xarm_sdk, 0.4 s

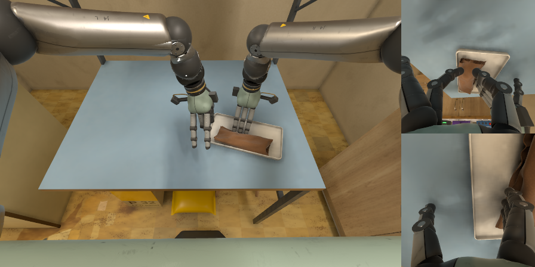R 598 -177 22, 0 -2 -100, -96 30 -1, 126, tips 0 -75 145, 23 74 146, 0 73 147, -23 75 146. L 515 -37 82, -9 -30 -95, 96 -29 0, 15, tips 0 17 145, 23 -102 130, 0 -16 147, -23 -103 129. Base. Camera 128 -1 576, 57 -1 -82, -1 -100 0
right.set_servo_cartesian([597.8, -177.0, 22.0, -179.6, -1.2, -107.2])
right.set_gripper_position(850)
right.move_thumb(0.0, -75.4, 144.7)
right.move_index(23.0, 74.5, 146.3)
right.move_middle(0.0, 72.9, 146.6)
right.move_ring(-23.0, 75.4, 146.0)
left.set_servo_cartesian([515.1, -37.3, 81.9, 179.9, 18.0, 73.4])
left.set_gripper_position(102)
left.move_thumb(0.0, 17.1, 145.0)
left.move_index(23.0, -102.0, 129.5)
left.move_middle(0.0, -15.7, 146.6)
left.move_ring(-23.0, -103.1, 128.7)
base.move(0.0, 0.0, 0.0)

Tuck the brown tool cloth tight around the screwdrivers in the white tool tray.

right.set_servo_cartesian([598.5, -178.3, 23.1, -179.2, -1.1, -107.3])
right.move_thumb(0.0, -75.2, 145.2)
right.move_index(23.0, 74.6, 146.3)
right.move_middle(0.0, 74.0, 146.7)
right.move_ring(-23.0, 69.0, 148.1)
left.set_servo_cartesian([515.2, -37.6, 81.8, 179.9, 18.0, 73.4])
left.set_gripper_position(105)
left.move_thumb(0.0, 17.5, 145.1)
left.move_index(23.0, -102.3, 129.3)
left.move_middle(0.0, -16.0, 147.2)
left.move_ring(-23.0, -103.0, 128.7)
